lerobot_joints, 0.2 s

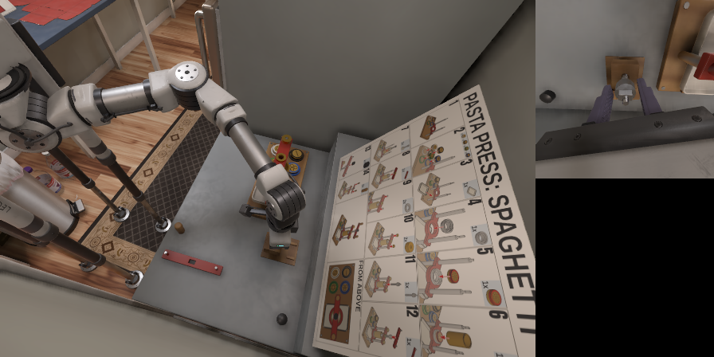R joints -39 96 99 82 83 82 -58, 829 -6 89, -1 1 -100, -28 96 1, 39. Torso joints 608. Camera 834 -251 753, -10 54 -84, 96 27 6
{"j1.pos": -39.4, "j2.pos": 96.1, "j3.pos": 99.4, "j4.pos": 81.8, "j5.pos": 82.9, "j6.pos": 82.3, "j7.pos": -57.5, "grip.pos": 35, "t1.pos": 607.5}

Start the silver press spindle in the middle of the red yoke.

{"j1.pos": -39.4, "j2.pos": 96.1, "j3.pos": 99.4, "j4.pos": 81.8, "j5.pos": 82.9, "j6.pos": 82.3, "j7.pos": -57.5, "grip.pos": 12, "t1.pos": 607.5}
